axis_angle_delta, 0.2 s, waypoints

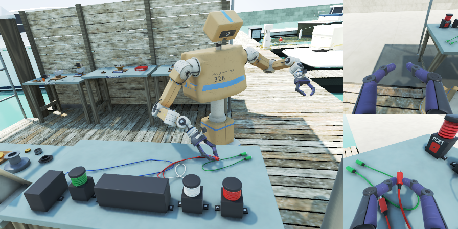R 412 -380 921, 80 21 -56, 26 -97 0, 9, tips 0 -16 146, 0 10 146. L 404 370 1069, 72 -51 -47, -58 -81 -1, 23, tips 0 20 146, 0 -19 146. Base. Camera 1090 -943 1562, -81 42 -41, 49 87 -8

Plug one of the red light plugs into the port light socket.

right position: 4.4 -0.8 0.6; rotation: -0.01 -0.03 -1.00 15.4; gripper: 0.0; thumb: 0.0 3.4 -2.1; index: 0.0 -4.2 -3.3
left position: 0.0 0.0 0.0; gripper: 2.2; thumb: 0.0 -0.1 0.1; index: 0.0 0.0 0.0
